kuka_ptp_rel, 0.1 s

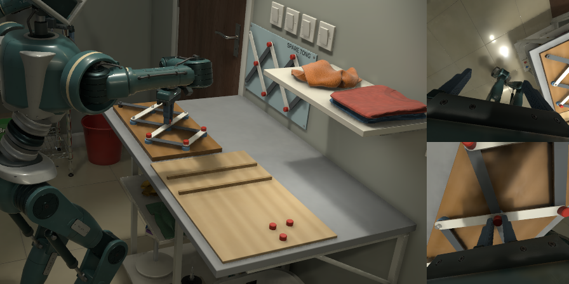R joints 94 30 -105 96 92 -77 134, 469 -114 59, 0 0 -100, -94 -35 0, 19. L joints 124 81 -97 120 -72 110 -113, 330 358 253, 0 0 -100, 42 -91 0, 110. Torso joints 322. Base. Camera -916 -1443 862, 71 57 -42, 65 -76 7

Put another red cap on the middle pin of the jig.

R: PTP_REL {A1 -0.11, A2 -0.02, A3 -0.04, A4 -0.03, A5 -0.09, A6 0.08, A7 0.01}
R: GRIP(0.0)
